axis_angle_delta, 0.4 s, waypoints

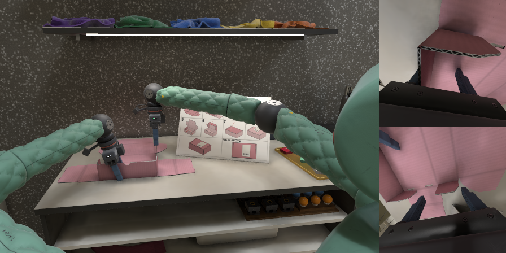R 983 13 90, -12 4 -99, 94 -31 -12, 89. L 885 195 15, -5 -25 -97, 95 -30 3, 64. Base. Camera -30 325 505, 86 -41 -32, -43 -90 0

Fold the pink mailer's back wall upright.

right position: 0.2 -0.1 -5.4; rotation: -0.85 -0.39 -0.35 0.1
left position: -0.1 -0.3 -1.5; rotation: 0.21 0.98 -0.06 2.1; gripper: 6.5
base: 0.0 0.0 0.0
